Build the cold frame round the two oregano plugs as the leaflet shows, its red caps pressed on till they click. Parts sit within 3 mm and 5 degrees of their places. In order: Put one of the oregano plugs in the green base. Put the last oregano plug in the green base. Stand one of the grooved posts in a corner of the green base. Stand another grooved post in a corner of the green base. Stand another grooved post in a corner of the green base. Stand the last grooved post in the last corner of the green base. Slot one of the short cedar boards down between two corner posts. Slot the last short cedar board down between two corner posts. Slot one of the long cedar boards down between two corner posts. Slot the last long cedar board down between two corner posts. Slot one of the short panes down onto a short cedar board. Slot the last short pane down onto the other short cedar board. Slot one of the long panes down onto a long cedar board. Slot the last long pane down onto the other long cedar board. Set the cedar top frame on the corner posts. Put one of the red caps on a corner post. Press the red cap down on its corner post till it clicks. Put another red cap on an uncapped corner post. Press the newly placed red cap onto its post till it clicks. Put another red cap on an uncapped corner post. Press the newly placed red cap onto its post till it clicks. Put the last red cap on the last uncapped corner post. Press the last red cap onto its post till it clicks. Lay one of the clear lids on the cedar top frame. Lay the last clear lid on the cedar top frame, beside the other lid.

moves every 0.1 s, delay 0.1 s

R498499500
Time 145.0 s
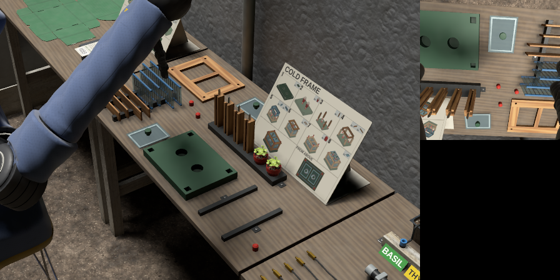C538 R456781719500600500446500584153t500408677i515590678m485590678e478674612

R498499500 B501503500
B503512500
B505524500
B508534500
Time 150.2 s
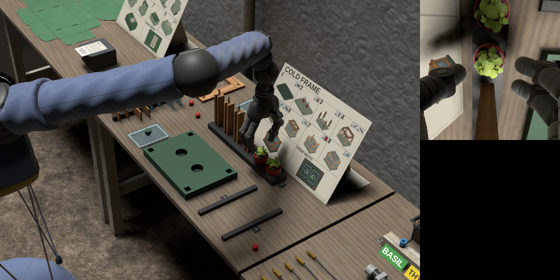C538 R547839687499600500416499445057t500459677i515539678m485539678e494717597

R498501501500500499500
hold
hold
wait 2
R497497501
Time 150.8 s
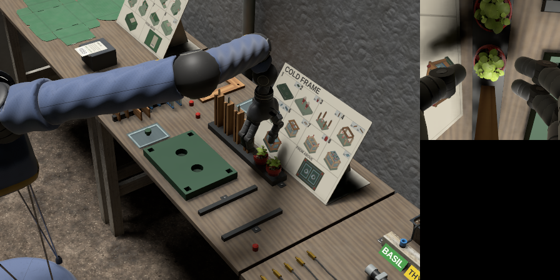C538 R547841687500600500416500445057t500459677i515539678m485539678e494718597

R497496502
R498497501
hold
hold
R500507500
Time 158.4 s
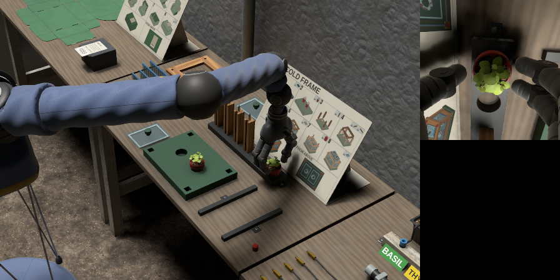C538 R557851673500600500417500445055t500461677i515538678m485538678e496728589

R498505500t500505500i500495500m500495500
Rt500505500i500495500m500495500
Rt500505500i500495500m500495500
Rt500499500i500499500m500495500
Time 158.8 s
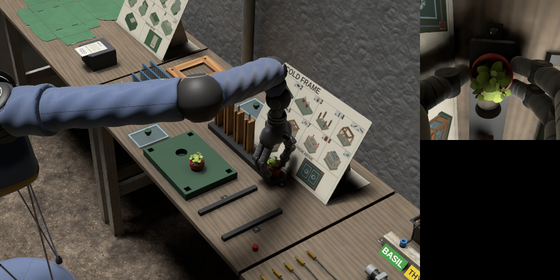C538 R557853673501600500417500445044t500466677i515533678m485532678e496730589

Rt500502499i500498499m500499499
Rt500506498i500496499m500498499
R499497501t500510498i500494499m500497499
R499487501i500494499m500495499
R497476501e497489500
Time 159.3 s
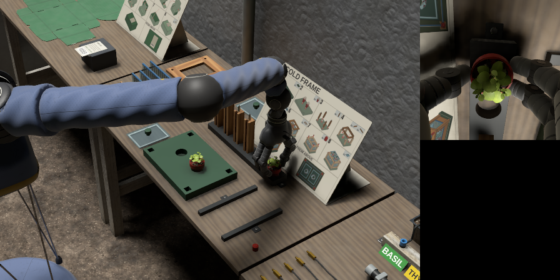C538 R557853673500600500417500445042t500468676i515533678m485532678e496730589

R490466503i500493498m500494499e495483498
R481462506
R466466511
R451475515
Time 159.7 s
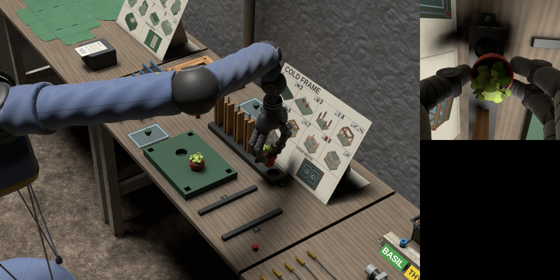C538 R551839675501600500417501445042t500468677i515532678m485531678e494723587

R444483518
R441489519e498494501
R441494519e499495503
R440497519e500497505
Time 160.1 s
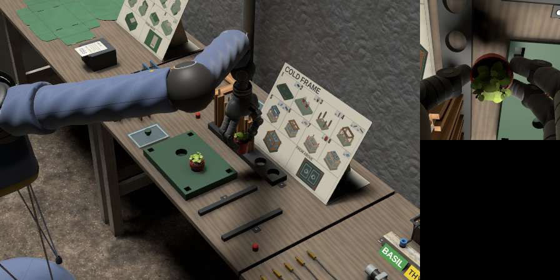C538 R527833682502600500417501445042t500468677i515532678m485531678e492718583

R440500519500501502500e502500508
R440501519e503500512
R441504519e503499515
R442507519500500501500
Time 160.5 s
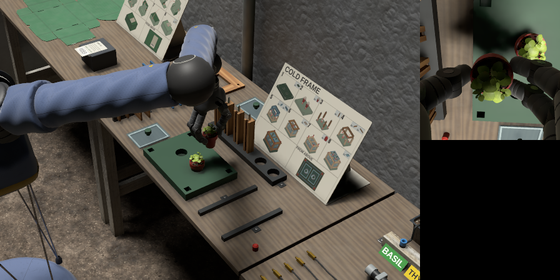C538 R502833690501600499416501445042t500468677i515532678m485531678e492716587

R448512517
R458516513
R475518508
R488516504
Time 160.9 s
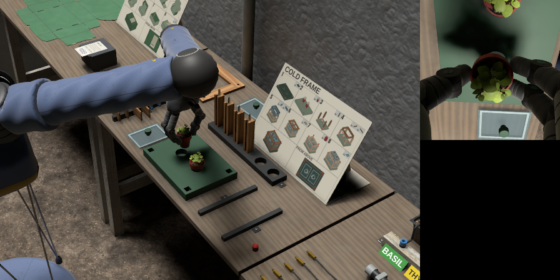C538 R482839696501600499416500445042t500468677i515532678m485531678e494717596

R496509501
hold
hold
hold
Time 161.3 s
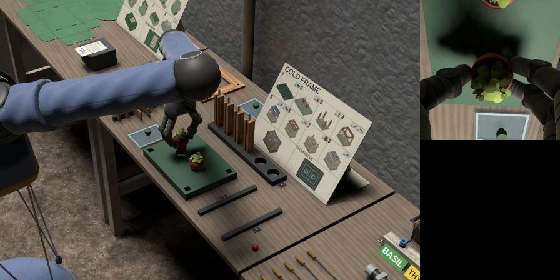C538 R481843697500600499416500445042t500468677i515532678m485531678e495720597

R498505500501500500500
R497512500e502507499
R498514500
R499512501
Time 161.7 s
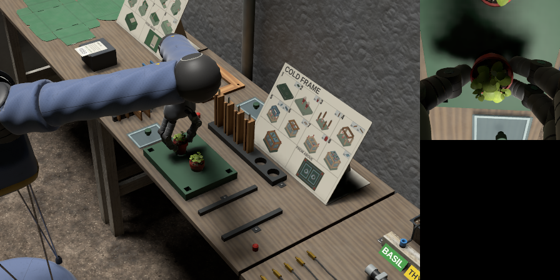C538 R480847697500600500416500445042t500468677i515532678m485531678e495721597

R499511500
R498509500
R498505500
hold
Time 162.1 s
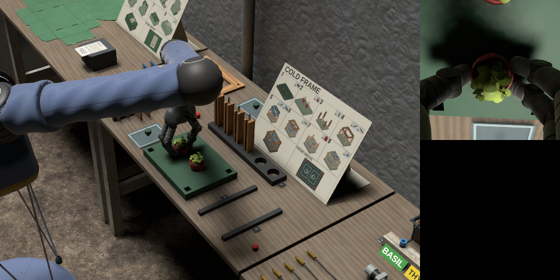C538 R480852697500600500416500445042t500468677i515532678m485531678e497724599

hold
Rt500504499i500497499m500497499
R499498500t500501500i500500501m500500501
Rt500498500i500502500m500502500
Rt500497500i500503500m500503500
Rt500496500i500504500m500504500
R499496501t500493500i500506500m500506500
R499486501i500504500
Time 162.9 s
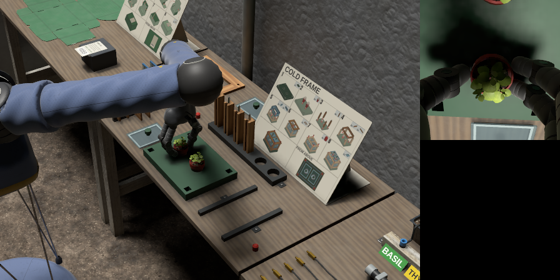C538 R480852697500600500416500445048t500464677i515535678m485534678e497724598

R499472501t500496500
R500458501t500499500m500502500e492479490
R505449505t500505500i500496500m500495500e490473493
R519450515i500495500e492476503
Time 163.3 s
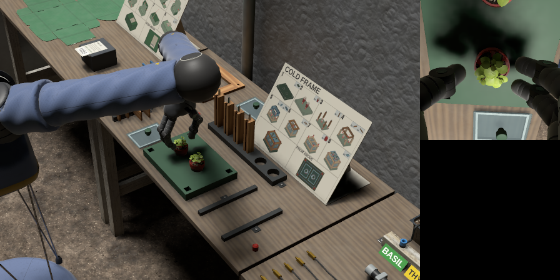C538 R481841697500600501416501445058t500459677i515539678m485539678e494718596

R534457526t500505500i500495500e495480515
R542466533t500505500i500495500m500495500e493472528
R545471535t500505500i500495500m500495500e491470534
R547474535t500502500i500498500m500498500e495482536
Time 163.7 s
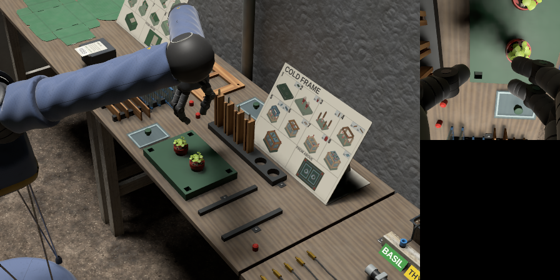C538 R494822707499600500416500445047t500465677i515534678m485533678e491706602

R547479535t500505499i500496499m500496499e498492537
R545489533t500502500i500499500m500499500e501499537
R539500528t500505499i500497499m500497499e503506535
R523511517t500499500i500499500m500500501
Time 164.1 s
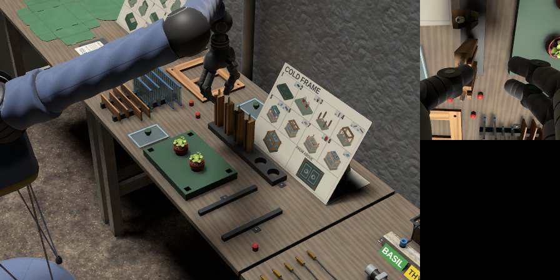C538 R515813722499600500416499445038t500470676i515530678m485529678e489700619

R508516507t500499500
R500511501
hold
hold
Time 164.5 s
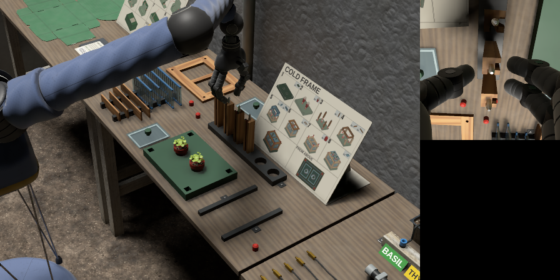C538 R521819727499600500416500445038t500470676i515529678m485529679e490704625

hold
R498512500
R497525500
R498534499
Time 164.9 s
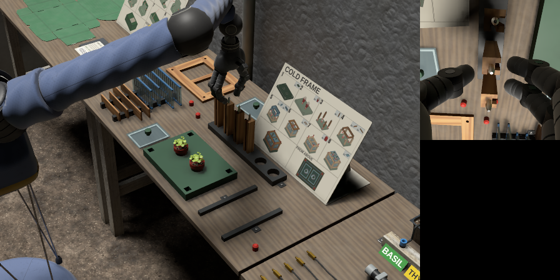C538 R521821727500600500416500445038t500470676i515529678m485529679e491705625

R498536500500499500500t500504500i500497500m500495499e507519507
R498530500i500496500m500494499e506517507
R498520500t500504500m500494499
R498509500t500504500i500496500m500495500
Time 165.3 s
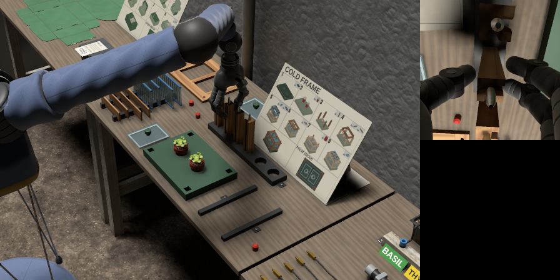C538 R521836727500600500417500445032t500472676i515527678m485526678e494712627

Rt500504500i500496500m500496500
Rt500504500i500496500m500496500
R499498500t500504500i500496500m500495500
Rt500499500i500496500m500501500
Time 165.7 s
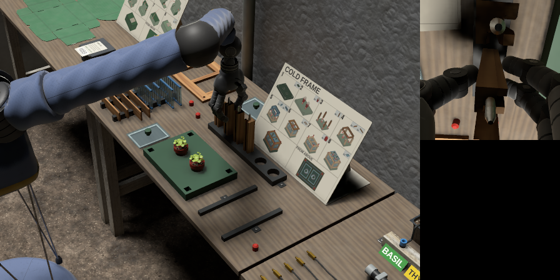C538 R521839727500600500417500445024t500476677i515523678m485522678e495714627

Rt500504499i500498500m500497499
Rt500512496i500493498m500492497
Rt500519493i500489496m500486495
R498497500t500519492i500487495m500485495
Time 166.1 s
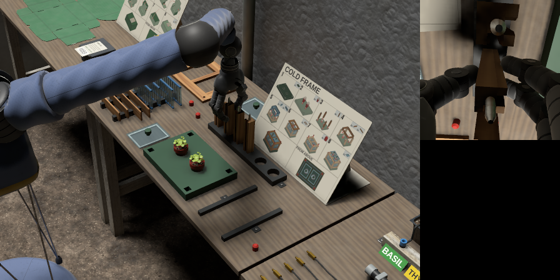C538 R521839726500600500417500445021t500478676i515522678m485521678e495714627

R498487500t500519492i500485494m500484494
R498476500500501500500
R493467495500506500500
R487463487499512499500
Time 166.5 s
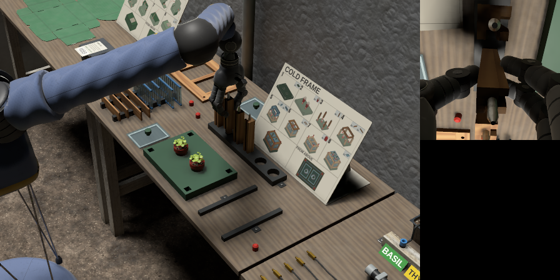C538 R520832726500600500416500446020t500479676i515521678m485521678e494712626

R481461475499518500500e493482471
R476463465500523500500
R474470455500527500500
R474478449499530501500
